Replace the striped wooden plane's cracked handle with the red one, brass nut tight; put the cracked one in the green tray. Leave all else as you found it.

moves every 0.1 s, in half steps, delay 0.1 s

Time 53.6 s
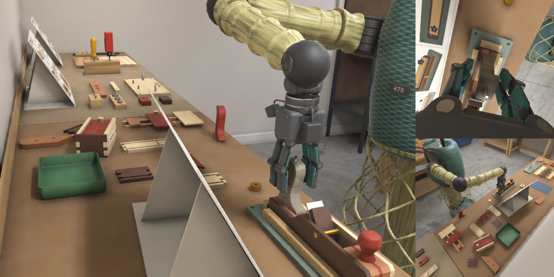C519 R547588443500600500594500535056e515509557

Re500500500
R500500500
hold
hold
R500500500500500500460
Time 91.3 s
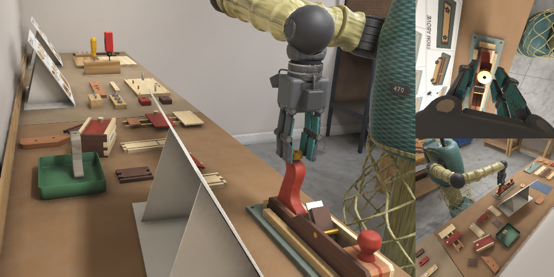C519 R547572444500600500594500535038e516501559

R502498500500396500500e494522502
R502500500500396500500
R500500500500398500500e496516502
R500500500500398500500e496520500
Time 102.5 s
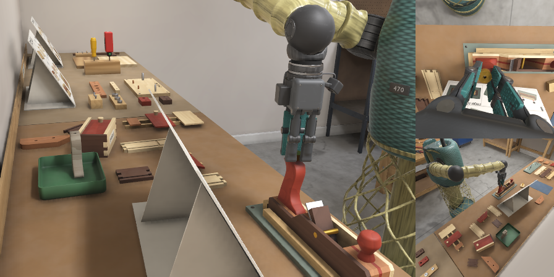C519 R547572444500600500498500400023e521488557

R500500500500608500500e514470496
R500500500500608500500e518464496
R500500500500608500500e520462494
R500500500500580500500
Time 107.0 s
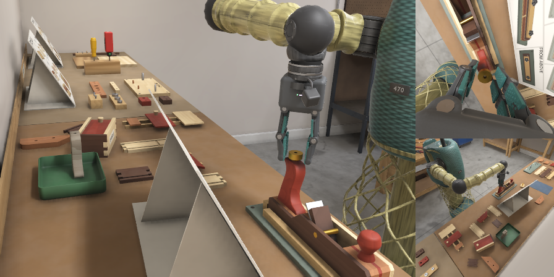C519 R547572444500600500405500530038e514513559

hold
hold
R500500500
hold
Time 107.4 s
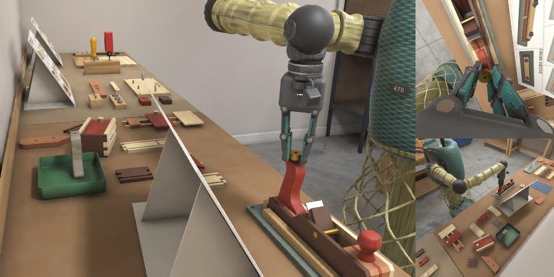C519 R547572444500600500405500530023e514514559

R500500500500516500500
R500500500500554500500e500496502
R500500500500588500500
R500500500500602500500e502486500
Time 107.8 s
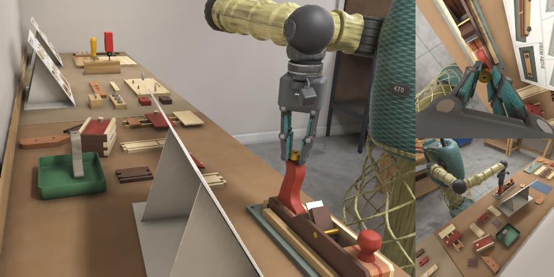C519 R547572444500600500411500546023e514513559

R500500500500602500500e502488500
R500500500500602500500e502488500
R500500500500604500500e502488500
R500500500500602500500
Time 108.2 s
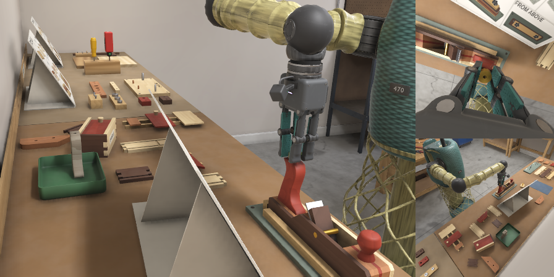C519 R547572444500600500468500595023e514510559

R500500500500602500500e504482498
R500500500500602500500e504486496
R500500500500604500500e504484498
R500500500500604500500e504482500
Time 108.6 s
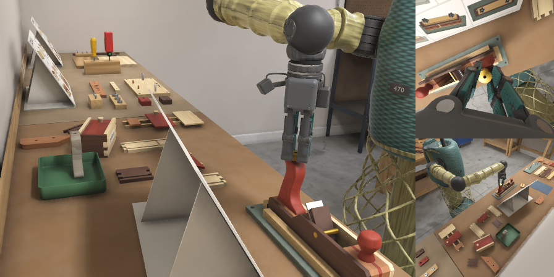C519 R547572444500600500542500591023e515507559

R500500500500604500500e506480496
R500500500500604500500e506480496
R500500500500602500500e506480496
R500500500500602500500e506478498
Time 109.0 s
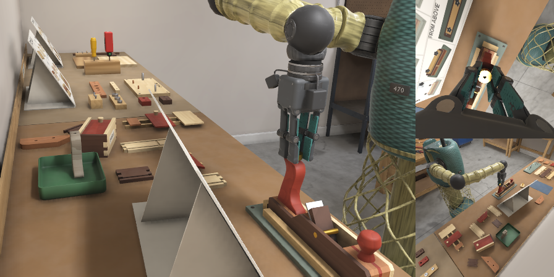C519 R547572444500600500594500535023e516502559

R500500500500602500500e506478498
R500500500500602500500
R500500500500602500500e508476498
R500500500500604500500e508478498
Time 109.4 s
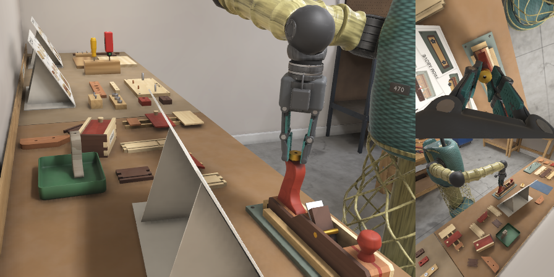C519 R547572444500600500592500460023e517497559

R500500500500604500500e508478498
R500500500500604500500
R500500500500602500500e510472498
R500500500500606500500e510474498
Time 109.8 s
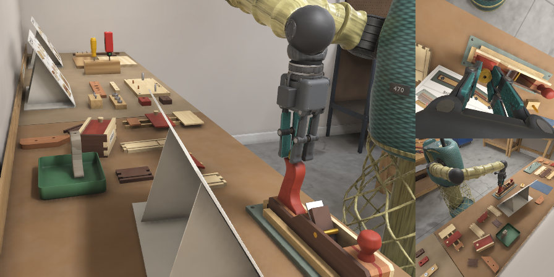C519 R547572444500600500538500408023e519491558

R500500500500608500500e512472498
R500500500500608500500e514468496
R500500500500608500500e516466496
R500500500500608500500e518462496
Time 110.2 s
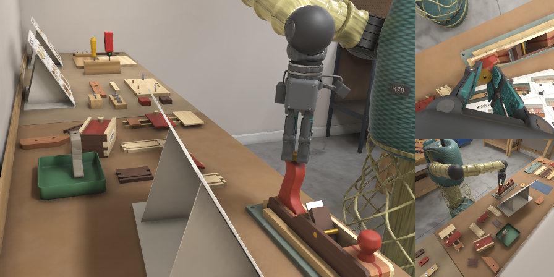C519 R547572444500600500461500408023e522485557

R500500500500600500500e518466494
R500500500500562500500
hold
hold
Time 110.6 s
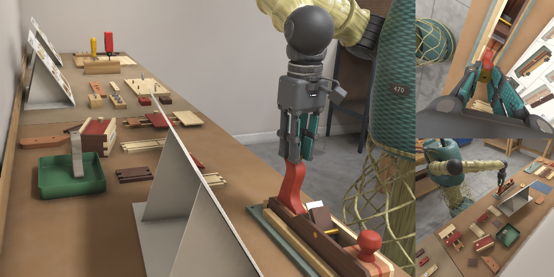C519 R547572444500600500412500452023e525479556

R500500500500500500500
R500500500500500500515
hold
hold
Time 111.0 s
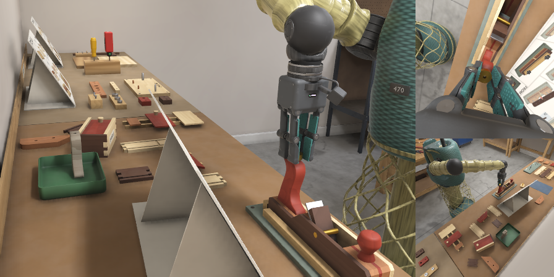C519 R547572444500600500411500454026e526478556

hold
R502500500500494500500
R502500500500456500500e490518504
R500500500500414500500e482532506
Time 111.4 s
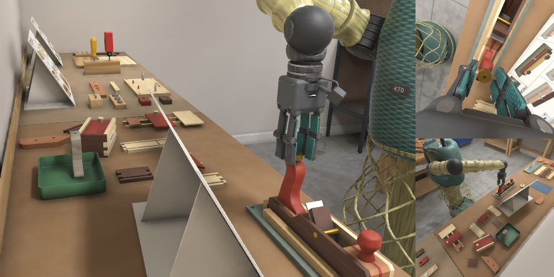C519 R547572444500600500412500452038e526479556

R498500500500396500500e480538508
R500500500500392500500e482536506
R502502500500392500500e486534502
R502500498500392500500e486534504
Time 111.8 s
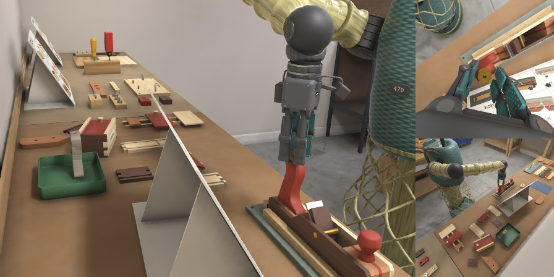C519 R547573444500600500464500407038e522486557

R500500500500394500500
R500500500500396500500e490526504
R502500500500396500500e488532504
R500500500500398500500
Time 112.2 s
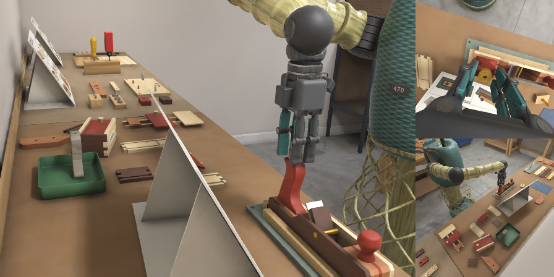C519 R547572444500600500542500409038e519492558

R500500500500398500500e492524502
R502500500500398500500e490530504
R502500500500396500500
R500500500500398500500e494522500
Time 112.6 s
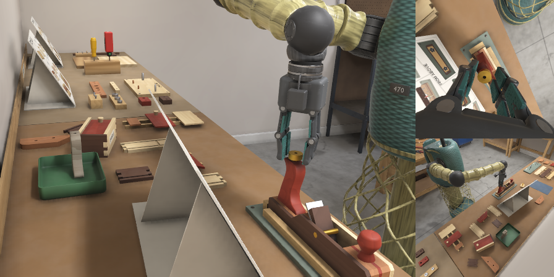C519 R547572444500600500593500464038e517498559

R502498498500398500500e492526504
R500500500500398500500
R500500500500398500500e494520504
R502500500500398500500
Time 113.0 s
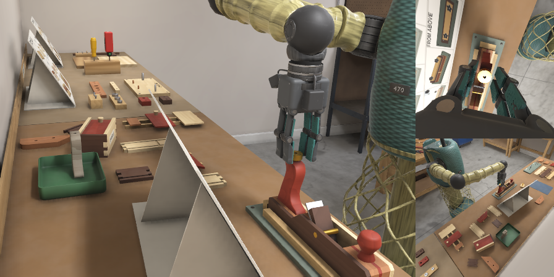C519 R547572444500600500592500539038e516503559

R500502500500396500500e496522498
R500500500500396500500e496522498
R500500500500398500500e496520500
R500498500498398500500e496516502
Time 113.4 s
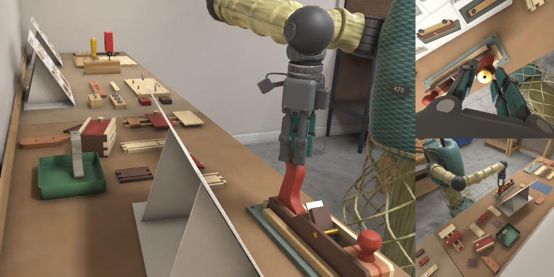C519 R547573444500600500539500592038e515507559

R502500500498398500500e496516502
R500500500500398500500e498514498
R500500500500398500500e498516498
R502500500500396500500e498516498
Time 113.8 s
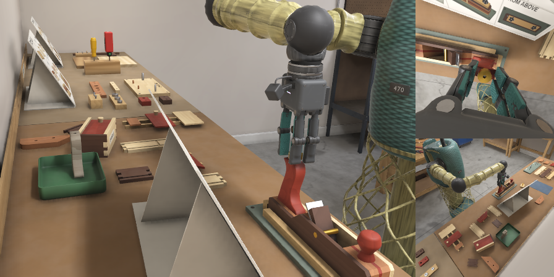C519 R547572444500600500465500594038e514511559

R502500500500396500500e498514500
R500500500500398500475e498514500
R500500500500428500500
R500500500500470500500
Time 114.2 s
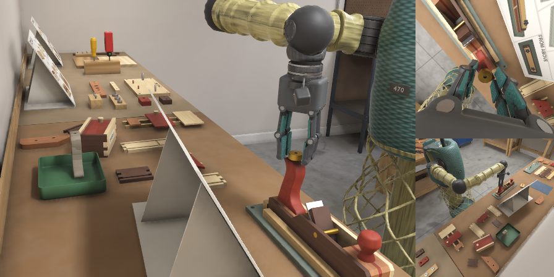C519 R547573444501600500409500542036e514514559

hold
hold
R500500500500530500500e500500500
R500500500500572500500e502492498
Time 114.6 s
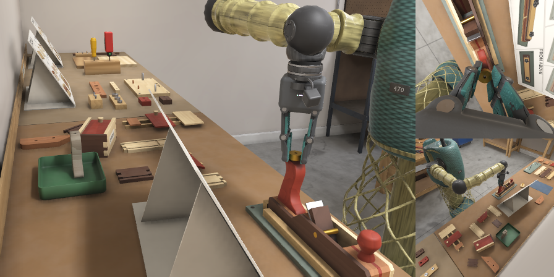C519 R547573444500600500404500530023e514514559

R500500500500594500500e502488500
R500500500500600502500e502486500
R500500500500600500500e502486500
R500500500500600500500e502484502
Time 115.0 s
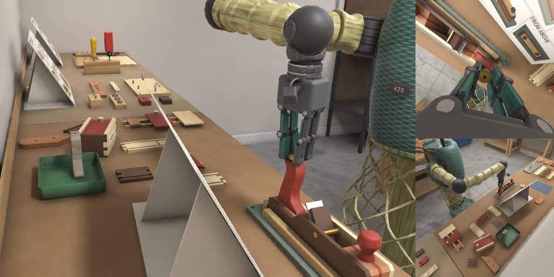C519 R547573444500600500440500580023e514512559

R500500500500602500500e502484502
R500500500500602500500e504484496
R500500500500606500500e504484498
R500500500500606500500e504484498
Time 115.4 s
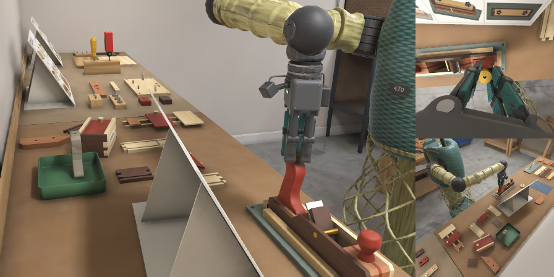C519 R547573444500600500511500599023e514509559

R500500500500606500500e504482498
R500500500500606500500e504480500
R500500500500606500500e506480496
R500500500500606500500e506480498
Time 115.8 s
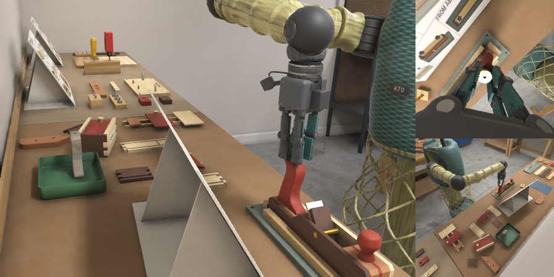C519 R547573444500600500579500562023e515505559

R500500500500608500500e506478498
R500500500500606500500e506478498
R500500500500606500500e506478498
R500500500500606500500
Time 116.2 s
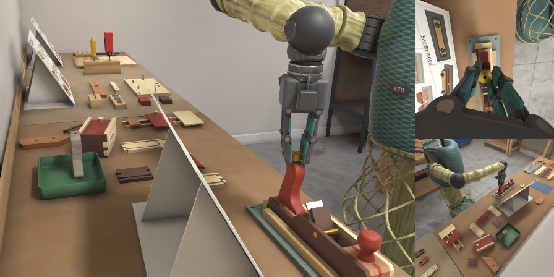C519 R547573444500600500599500488023e517500559

R500500500500608500500e508474498
R500500500500608500500e508478498
R500500500500610500500e508478498
R500500500500610500500
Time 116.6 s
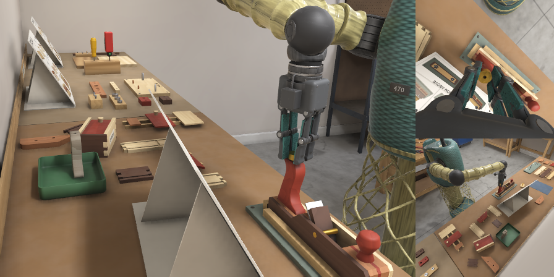C519 R547573444500600500562500422024e518495558

R500500500500612500500e512468496
R500500500500614500500e512470496
R500500500500614500500e514468496
R500500500500612500500e516466494
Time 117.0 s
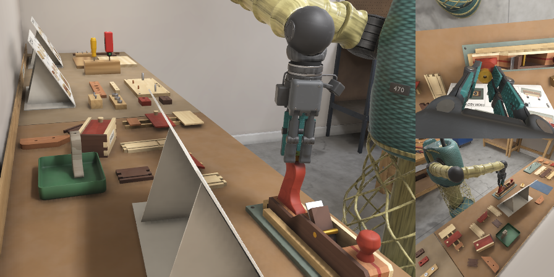C519 R547573444500600500489500401024e520489558

R500498500500608500500e516466494
R500498500500598500500
R500498500500562500500e510480496
hold
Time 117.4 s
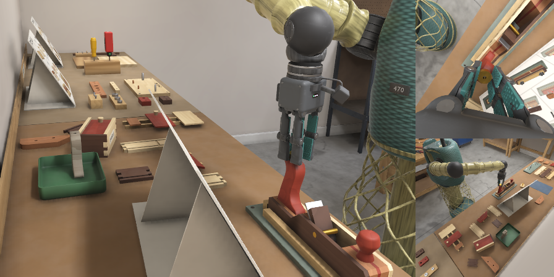C519 R547573444500600500423500436025e524481556

R500498500500506500500
hold
hold
hold
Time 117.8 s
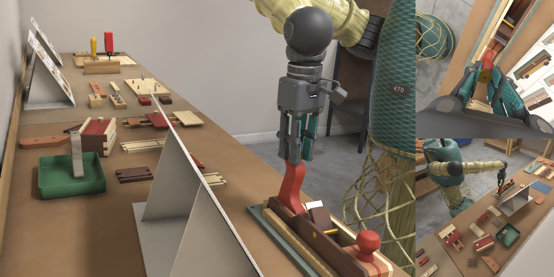C519 R547573444500600500417500445023e524481556

hold
hold
hold
R502498498500500500515
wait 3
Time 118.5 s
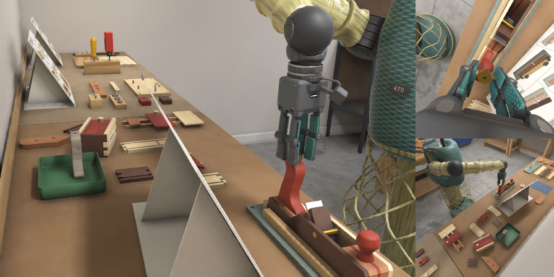C519 R547573443500600500417500445039e524481556

R500500500500490500500
R500500500500452500500e492516504
R500500500500416500500e486528506
R500500500500398500500e484534506
